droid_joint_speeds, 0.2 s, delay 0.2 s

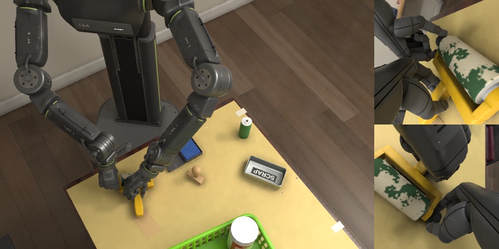R joints 62 -1 -96 58 53 -62 53, 503 81 774, -34 -12 -93, 89 27 -36, 7, tips 12 28 103, 13 58 104, 5 37 56, -8 34 50, -18 33 46. L joints 81 36 -133 84 -17 -4 72, 547 167 773, 37 12 -92, -29 96 1, 16, tips 12 -24 104, 18 -52 105, 5 -53 105, -8 -36 47, -19 -35 43. Torso joints 762. Base. Camera 1068 397 2107, -52 -6 -85, -14 99 1

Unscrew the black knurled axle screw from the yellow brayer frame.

[-0.32, 0.29, -0.15, 0.57, -1.79, -0.03, 1.08, 1.00, -0.003, -0.002, 0.007, 0.000, -0.006, -0.012, 0.000, 0.000, 0.000, 0.000, 0.005, -0.004, -0.001, 0.006, -0.005, 0.00, 0.00, 0.00, 0.01, 0.00, 0.00, 0.00, 0.98, 0.000, 0.000, 0.000, 0.000, 0.000, 0.000, 0.000, 0.000, 0.000, 0.000, 0.000, 0.000, 0.000, 0.000, 0.000, 0.000, 0.000, 0.000, 0.00]
